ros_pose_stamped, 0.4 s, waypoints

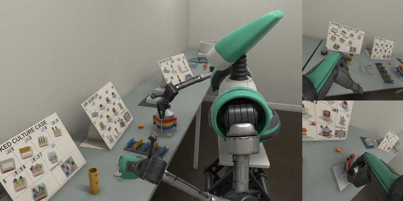R 383 -386 130, 0 -1 -100, 53 -85 1, 11, tips 15 29 124, 16 64 125, 7 45 63, -10 41 57, -22 42 51. L 378 285 241, 0 -82 -57, -100 1 -1, 68, tips 15 9 124, 15 -103 125, 6 -44 74, -10 -40 66, -21 -39 60. Base. Camera 154 1136 828, 17 -92 -36, -98 -18 -1
right_pose: {position: {x: 0.3829, y: -0.3860, z: 0.1305}, orientation: {x: 0.961, y: 0.275, z: -0.004, w: 0.005}}
right_gripper: {position: 0.0109}
right_thumb: {thumb_x: 0.0154, thumb_y: 0.0286, thumb_z: 0.1237}
right_index: {index_x: 0.0158, index_y: 0.0641, index_z: 0.1250}
right_middle: {middle_x: 0.0066, middle_y: 0.0449, middle_z: 0.0629}
right_ring: {ring_x: -0.0100, ring_y: 0.0413, ring_z: 0.0565}
right_little: {little_x: -0.0217, little_y: 0.0416, little_z: 0.0512}
left_pose: {position: {x: 0.3777, y: 0.2846, z: 0.2415}, orientation: {x: 0.622, y: -0.630, z: 0.329, w: 0.328}}
left_gripper: {position: 0.0679}
left_thumb: {thumb_x: 0.0150, thumb_y: 0.0095, thumb_z: 0.1238}
left_index: {index_x: 0.0146, index_y: -0.1030, index_z: 0.1245}
left_middle: {middle_x: 0.0062, middle_y: -0.0438, middle_z: 0.0739}
left_ring: {ring_x: -0.0101, ring_y: -0.0400, ring_z: 0.0659}
left_little: {little_x: -0.0212, little_y: -0.0389, little_z: 0.0596}
base: {forward: 0.0000, left: 0.0000, turn_left: 0.000}

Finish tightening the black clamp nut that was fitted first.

right_pose: {position: {x: 0.3813, y: -0.3859, z: 0.1286}, orientation: {x: 0.924, y: 0.381, z: -0.008, w: 0.003}}
right_gripper: {position: 0.0124}
right_thumb: {thumb_x: 0.0143, thumb_y: 0.0278, thumb_z: 0.1236}
right_index: {index_x: 0.0157, index_y: 0.0650, index_z: 0.1250}
right_middle: {middle_x: 0.0066, middle_y: 0.0439, middle_z: 0.0635}
right_ring: {ring_x: -0.0100, ring_y: 0.0414, ring_z: 0.0565}
right_little: {little_x: -0.0212, little_y: 0.0411, little_z: 0.0517}
left_pose: {position: {x: 0.3780, y: 0.2843, z: 0.2417}, orientation: {x: 0.625, y: -0.630, z: 0.325, w: 0.329}}
left_gripper: {position: 0.0676}
left_thumb: {thumb_x: 0.0149, thumb_y: 0.0096, thumb_z: 0.1241}
left_index: {index_x: 0.0146, index_y: -0.1030, index_z: 0.1246}
left_middle: {middle_x: 0.0062, middle_y: -0.0431, middle_z: 0.0725}
left_ring: {ring_x: -0.0102, ring_y: -0.0401, ring_z: 0.0657}
left_little: {little_x: -0.0215, little_y: -0.0387, little_z: 0.0597}
base: {forward: -0.0001, left: -0.0004, turn_left: 0.000}
